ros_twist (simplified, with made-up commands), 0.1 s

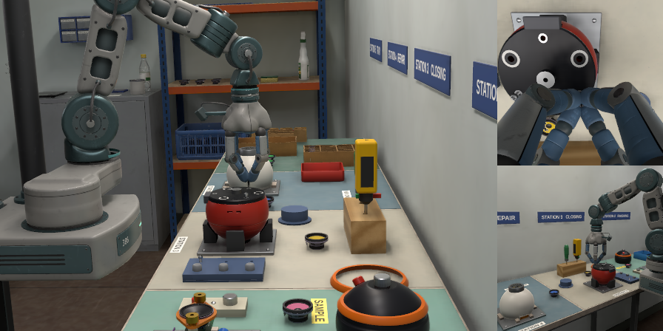R 380 265 147, 0 0 -100, 70 71 0, 4, tips 0 -10 158, 12 0 158, 0 13 158, -11 0 158. Base. Camera 508 -1192 467, -8 98 -20, 100 8 -4

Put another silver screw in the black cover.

twist: {linear: {x: 0.006, y: -0.006, z: -0.018}, angular: {x: 0.00, y: 0.00, z: 0.00}}
gripper: {position: 0.000}
thumb: {thumb_x: 0.000, thumb_y: 0.000, thumb_z: 0.000}
index: {index_x: 0.000, index_y: 0.000, index_z: 0.000}
middle: {middle_x: 0.000, middle_y: 0.000, middle_z: 0.000}
ring: {ring_x: 0.000, ring_y: 0.000, ring_z: 0.000}
cmd_vel: {linear: {x: 0.000, y: 0.000}, angular: {z: 0.00}}
